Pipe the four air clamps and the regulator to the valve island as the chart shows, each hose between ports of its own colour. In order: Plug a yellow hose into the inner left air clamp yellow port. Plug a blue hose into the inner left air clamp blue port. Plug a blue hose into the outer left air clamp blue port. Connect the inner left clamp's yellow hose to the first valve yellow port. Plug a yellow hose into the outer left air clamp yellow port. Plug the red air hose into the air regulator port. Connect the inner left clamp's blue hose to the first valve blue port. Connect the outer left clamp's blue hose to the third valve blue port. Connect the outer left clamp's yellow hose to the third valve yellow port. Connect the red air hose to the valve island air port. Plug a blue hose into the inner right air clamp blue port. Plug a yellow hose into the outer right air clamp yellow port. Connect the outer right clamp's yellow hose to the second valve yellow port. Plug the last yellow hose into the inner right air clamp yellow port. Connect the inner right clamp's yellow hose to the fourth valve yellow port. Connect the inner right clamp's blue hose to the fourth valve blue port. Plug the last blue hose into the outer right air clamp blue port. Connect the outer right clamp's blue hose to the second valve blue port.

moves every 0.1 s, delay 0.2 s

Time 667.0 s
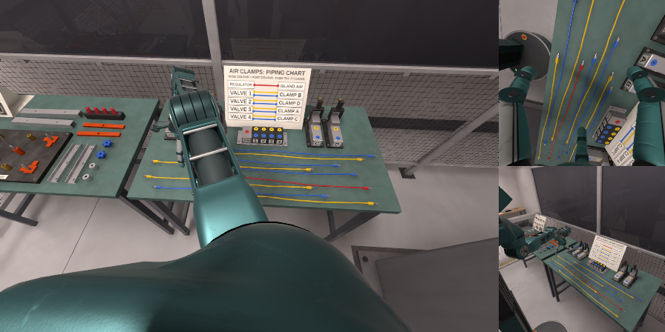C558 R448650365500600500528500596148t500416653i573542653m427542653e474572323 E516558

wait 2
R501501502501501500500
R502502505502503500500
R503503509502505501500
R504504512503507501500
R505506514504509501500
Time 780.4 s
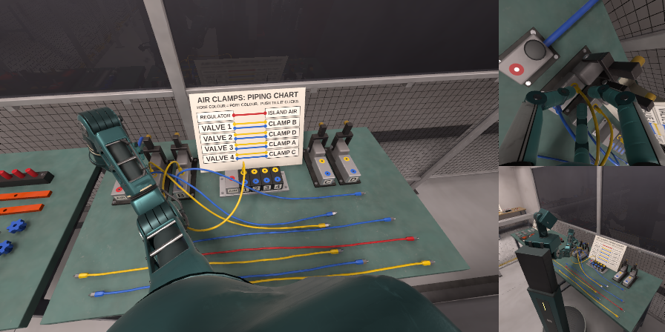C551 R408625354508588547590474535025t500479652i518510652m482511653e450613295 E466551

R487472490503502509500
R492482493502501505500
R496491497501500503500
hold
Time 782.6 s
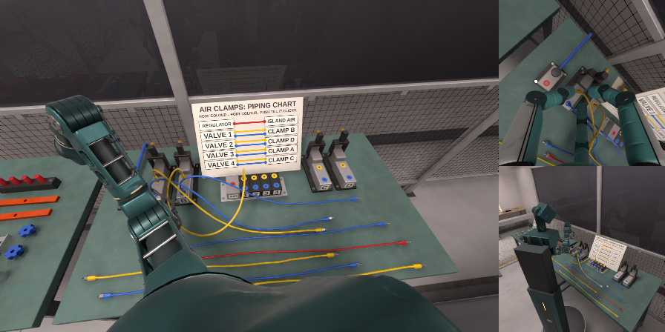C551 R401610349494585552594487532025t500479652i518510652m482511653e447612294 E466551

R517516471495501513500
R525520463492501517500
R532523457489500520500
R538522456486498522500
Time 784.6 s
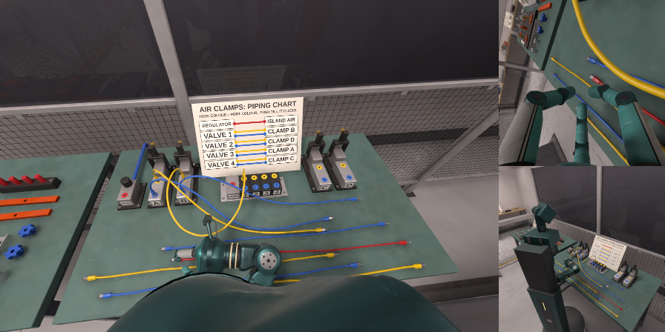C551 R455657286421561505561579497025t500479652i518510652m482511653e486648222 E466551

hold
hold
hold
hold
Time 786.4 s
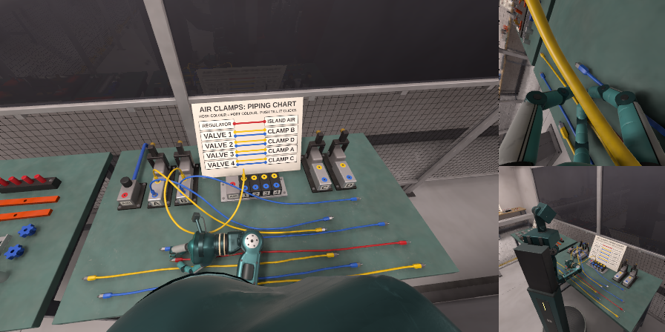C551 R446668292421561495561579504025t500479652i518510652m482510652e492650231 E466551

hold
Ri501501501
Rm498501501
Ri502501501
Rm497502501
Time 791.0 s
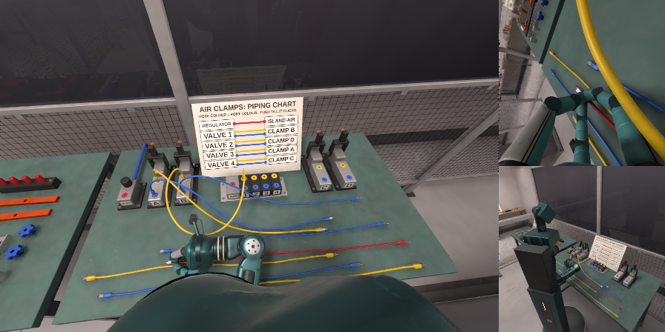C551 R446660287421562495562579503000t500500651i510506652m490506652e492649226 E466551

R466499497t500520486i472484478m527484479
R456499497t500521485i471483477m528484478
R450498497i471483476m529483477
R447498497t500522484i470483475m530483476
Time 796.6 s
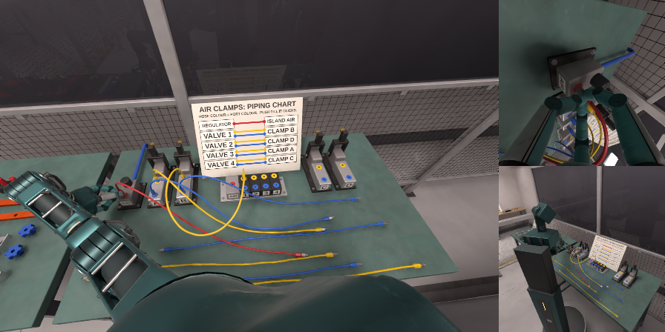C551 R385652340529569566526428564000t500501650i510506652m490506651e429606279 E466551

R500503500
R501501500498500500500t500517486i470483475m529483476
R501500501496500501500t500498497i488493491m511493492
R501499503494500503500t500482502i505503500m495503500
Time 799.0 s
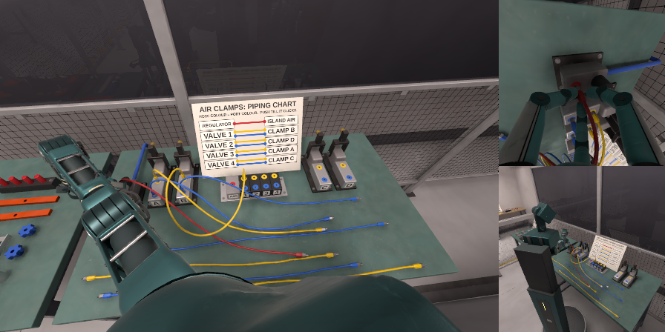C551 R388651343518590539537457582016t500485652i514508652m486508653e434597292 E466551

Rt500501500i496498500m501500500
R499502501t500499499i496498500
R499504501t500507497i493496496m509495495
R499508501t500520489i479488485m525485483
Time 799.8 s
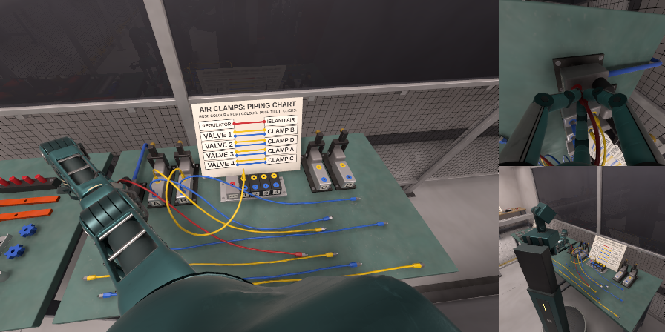C551 R386653344517590540538457582006t500490650i509505651m489506652e432595293 E466551

Rt500529480
R502512503
hold
hold
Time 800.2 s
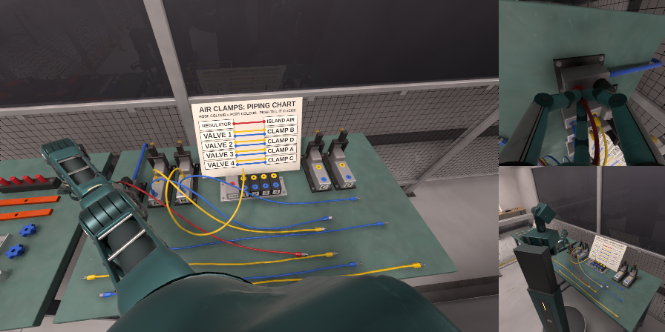C551 R386653344517590540538457582006t500490650i509505651m489506652e432595293 E466551

R502508504
R503505504
R503505505
R502506505
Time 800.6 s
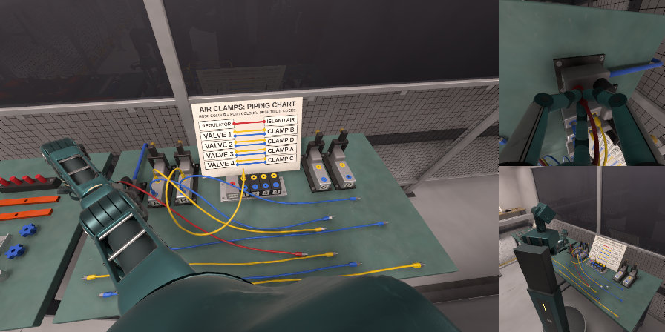C551 R387653344517590539537457582006t500490650i509505651m489506652e433596293 E466551

R503509504
R503512504
R502513505
hold
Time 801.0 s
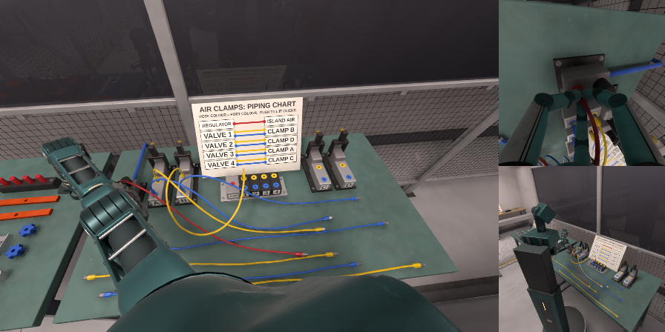C551 R386653344517590539538457582006t500490650i509505651m489506652e433595294 E466551

hold
R502509505
R502505504
R501503504
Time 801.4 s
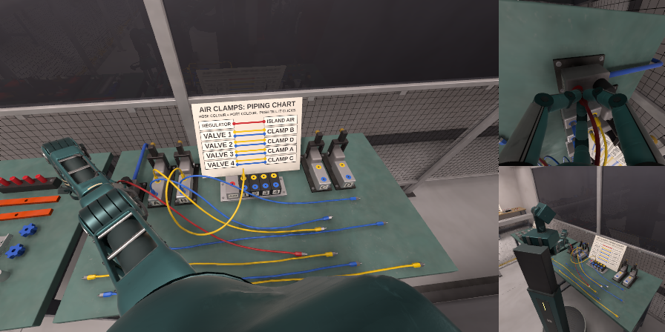C551 R387653344517590539537457582006t500490650i509505651m489506652e433595293 E466551

R501504504500500500500
R501507503
R501510503
R501511504
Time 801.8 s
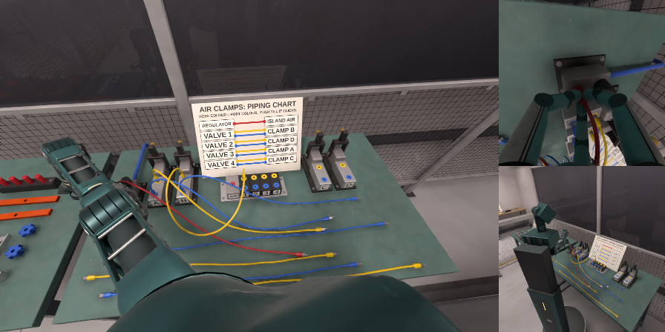C551 R386653344517591538538458583006t500490650i509505651m489506652e433595293 E466551

hold
R501509504
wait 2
R501506503
R501503503
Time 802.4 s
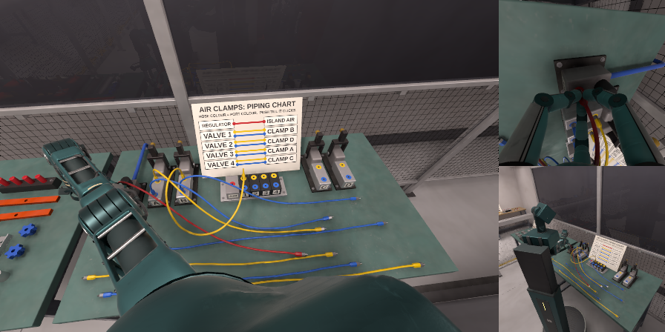C551 R386654344517591539538458582005t500490650i509505651m489506652e432595293 E466551

R501501502
R501498502
hold
hold
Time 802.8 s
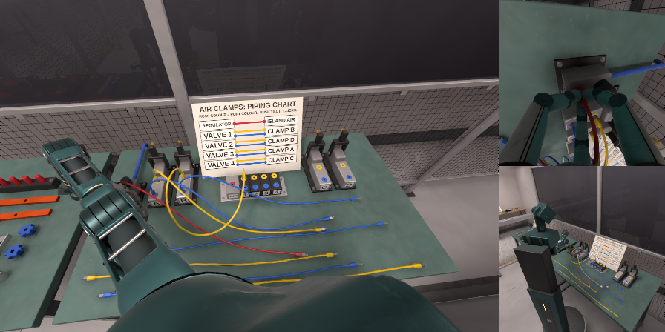C551 R387653343517591538537458583006t500490651i509505651m489506652e433596292 E466551

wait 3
Rt500516491i480489486m522487486
Rt500501500i499500500m501500500
R500496501t500499500i501500500m499500500
R500493501t500499499i501501499m499501499
R500487499501500501500t500499499i501501499m499500499
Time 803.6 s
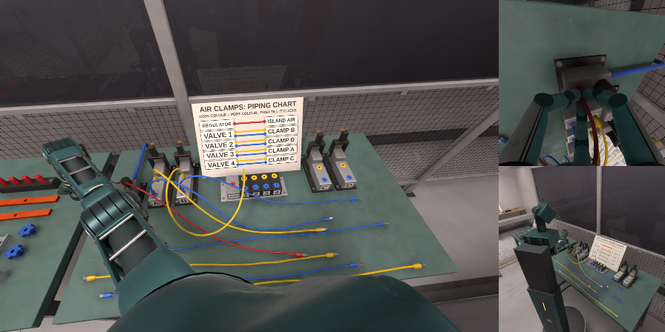C551 R387653343517591538537458583009t500488652i510506652m488507653e433596292 E466551

R499483497502501503500t500499499i502501499m499501499
R498481494504502507500t500494500i506503501m495503500
R498479493507504511500t500493501i506504501m495503500
R498478491509505515500m496502500
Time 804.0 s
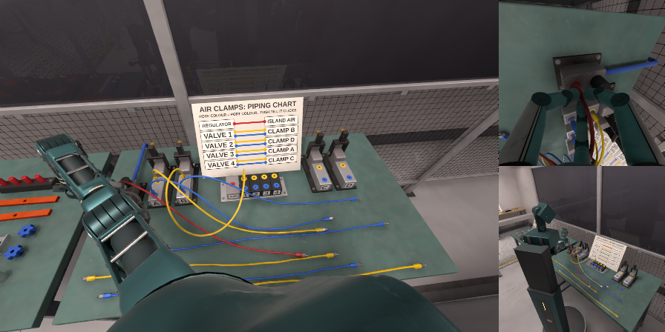C551 R386647342515590540540457581013t500486651i512507651m486508652e435601290 E466551

R497477490509505517500i503502501m497502500
R496474487508505517500t500499501
R495470485507505517500m501500500
R494468483505504516500
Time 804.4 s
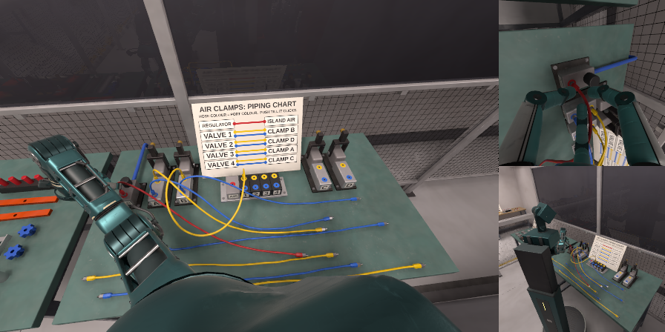C551 R385637338497586551555459573025t500480652i517510652m481511652e440614284 E466551

R494468482504503515500
R495475486503502511500
R496483491501501507500
R498492496500501503500
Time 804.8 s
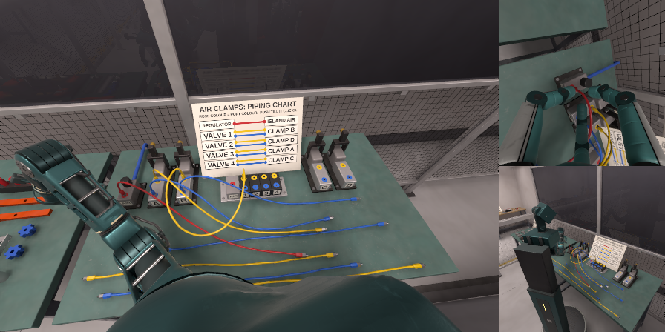C551 R382623331481579558567468566025t500479653i518510652m481511652e441619281 E466551

R499498499
hold
hold
R500499500
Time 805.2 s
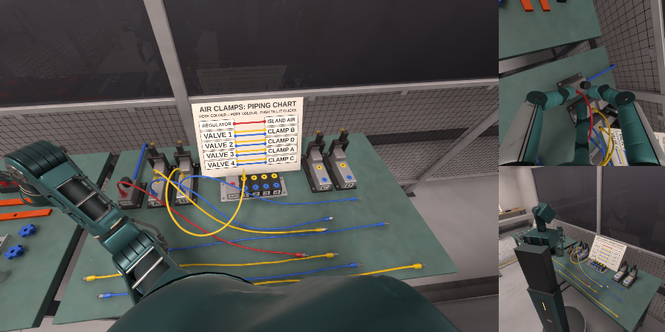C551 R381620329478578558569470566025t500479653i518510652m482511652e441619280 E466551

R500495500e501495500
R500487500e501487500
R500480500e500480500
R501475500e499477501
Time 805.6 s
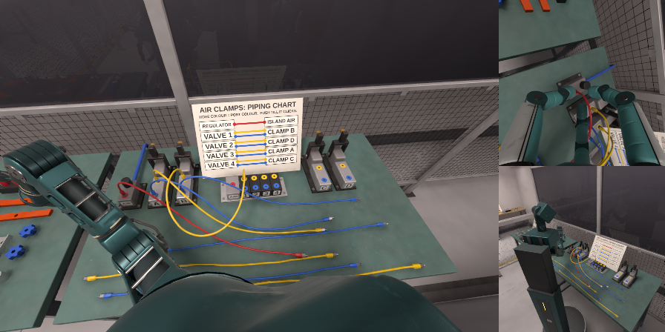C551 R381620329478578558569470566025t500479653i518510652m482511652e441619280 E466551

R501474500e499477502
R500477500e500479501
R499480500e500480500
R500485500e502483499
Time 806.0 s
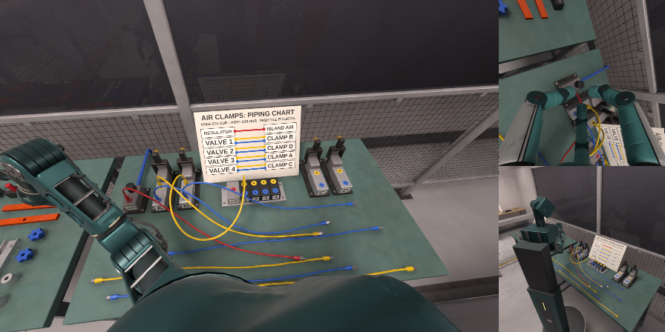C551 R381619330478578558569470566025t500479653i518510652m482511652e440618281 E466551

R500492500e503489498
hold
hold
hold
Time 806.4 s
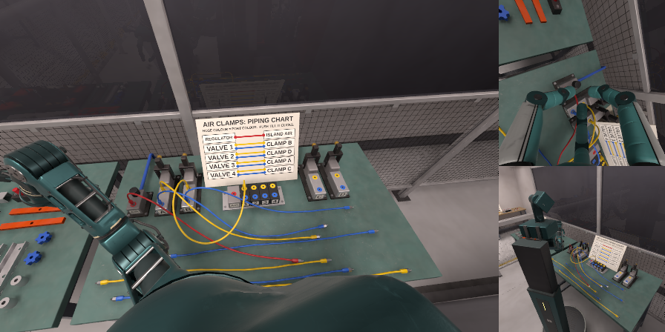C551 R381621330478578558569470566025t500479653i518510652m482511652e441619280 E466551

hold
R501502500503497499500
R502506499507493498500
R504512497511489497500
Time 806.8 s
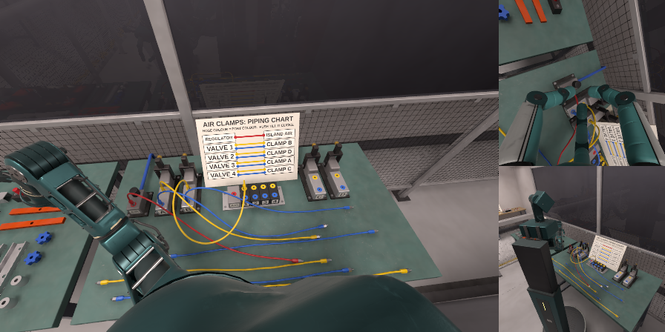C551 R381621330478577559568469566025t500479653i518510652m482511652e441619280 E466551

R505517496516484496500
R506522496520480494500
R508524495522477492500
R510524495523475491500
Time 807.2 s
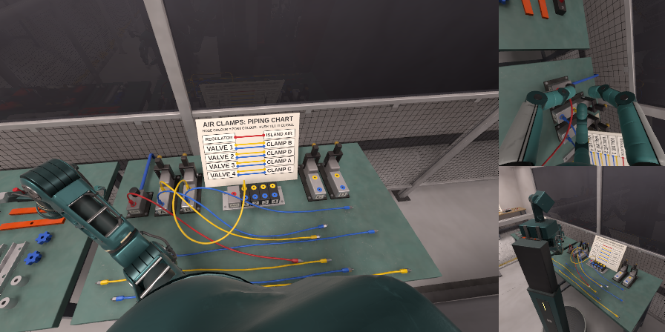C551 R383629328466562570546446570025t500479653i518510652m482511652e448629274 E466551

R512523495523475490500
R513521494522475489500
R513519493521475488500
R514517493520474486500
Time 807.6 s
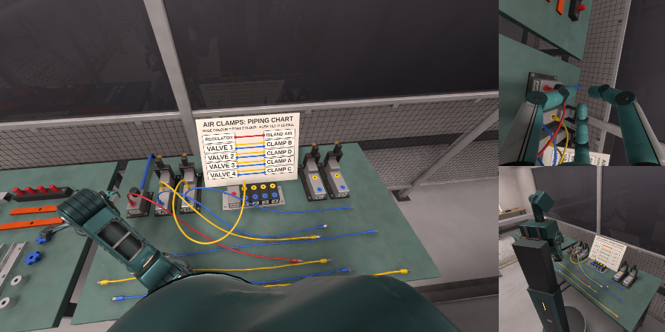C551 R388638326447545572510419558025t500479653i518510652m482511652e460639265 E466551

R515516493520474485500
R516515492519475485500
R516514492518475484500
R516512492518474483500
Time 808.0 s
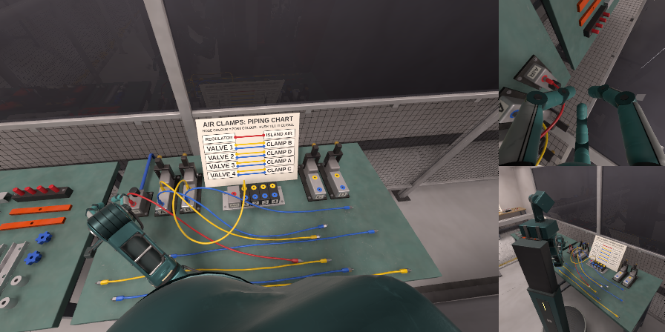C551 R393644323432539562478409534025t500479653i518510652m482511652e470645259 E466551

R516511492517474483500
R517509491517475482500
R517508491516475481500
R517507490516475481500
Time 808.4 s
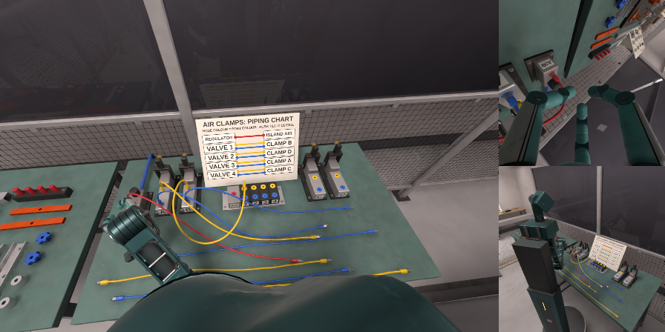C551 R400649318422545544448414496025t500479653i518510652m482511652e475647256 E466551

R517507490515475481500
R517505490515475480500
R517504490514475479500
R517503489513475479500
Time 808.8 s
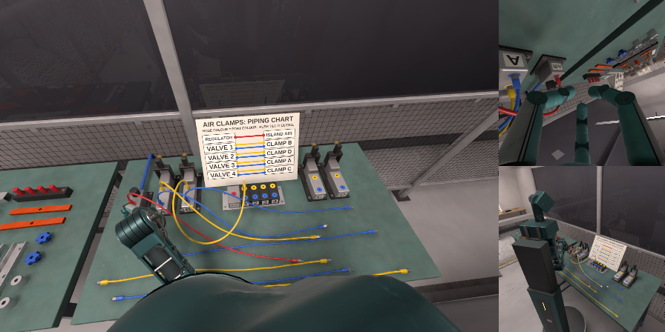C551 R408653313425562524436441451025t500479653i518510652m482511652e478648255 E466551

R518502489513475479500
R518501489512475478500
R518500488511475477500
R517499488510476477500
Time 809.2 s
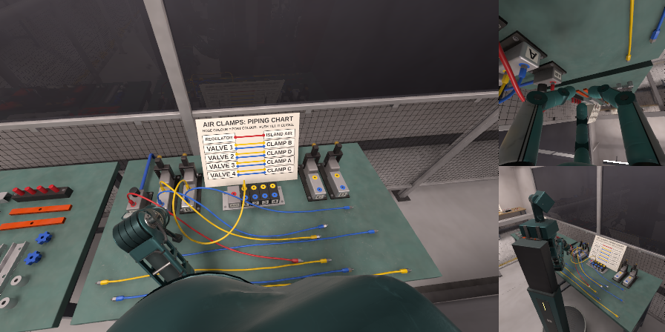C551 R417654308442581512446473420025t500479653i518510652m482511652e477647255 E466551

R517498489510476476500
R517497488509476476500
R518497487508476475500
R517499488507478476500
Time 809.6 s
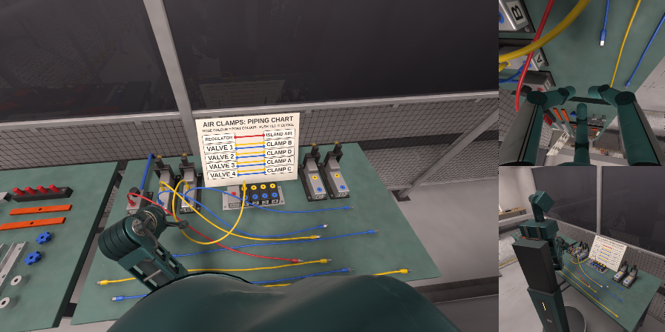C551 R424653303466594508469497405025t500479653i518510652m482511652e474647254 E466551

R515502489505480478500
R511512492503485483500
R508522494501490487500
R505533497500495492500
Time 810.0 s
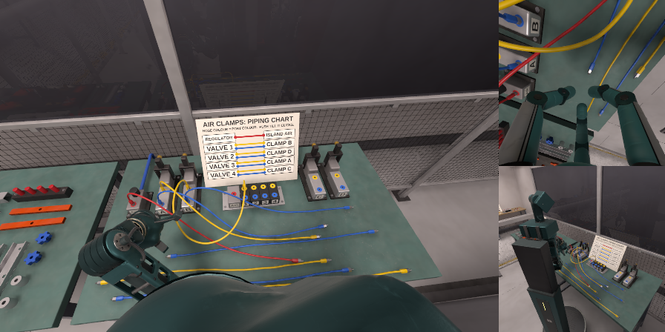C551 R431655299495599510499510401025t500479653i518510652m482511652e474647252 E466551

R502540499498498496500
R500540500
R500535500498501500500
R500525500
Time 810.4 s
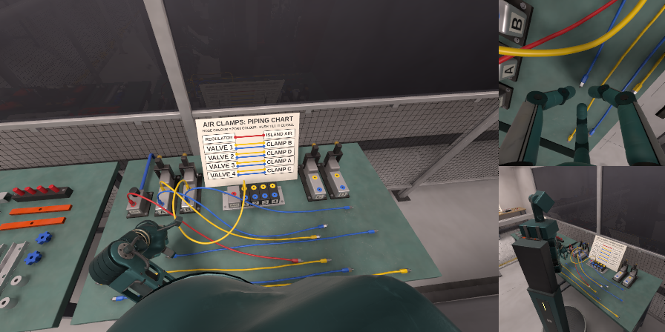C551 R433671298503600508505508400025t500479653i518510652m482511652e481649247 E466551

R500515500499501500500
R500507500
hold
hold
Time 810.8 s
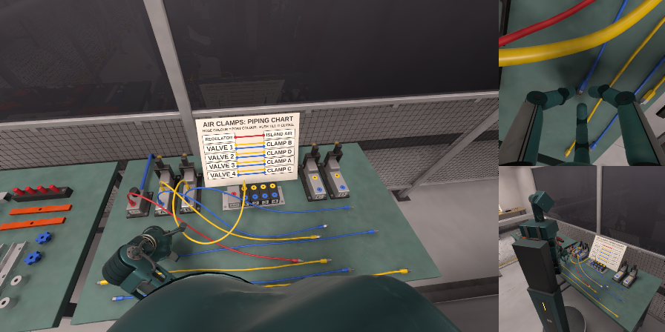C551 R433679298503600506504506400025t500479653i518510652m482511652e483650246 E466551

hold
R500502500
R500506500e500506500
R500508500e500509500
R500505500e500507500
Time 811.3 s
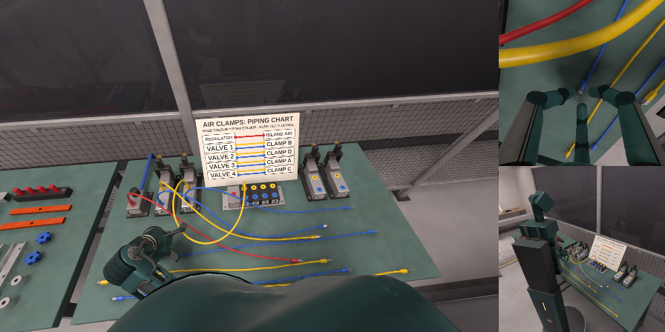C551 R433679298503600507504506400025t500479653i518510652m482511652e483650246 E466551

hold
hold
hold
hold
hold
